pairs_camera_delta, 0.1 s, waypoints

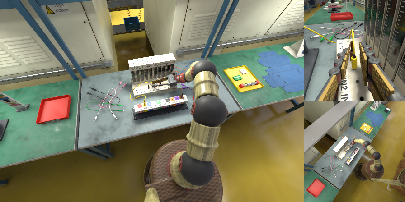R 21 -145 1036, -98 17 14, -7 -86 50, 22. Base. Camera 925, 0 -52 -86

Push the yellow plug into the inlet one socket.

position x=-1 y=+0 z=+0 rotation rx=+0.1 ry=+0.6 rz=-0.5 grip=-15 | base forward=+0 left=+0 turn_left=+0.0
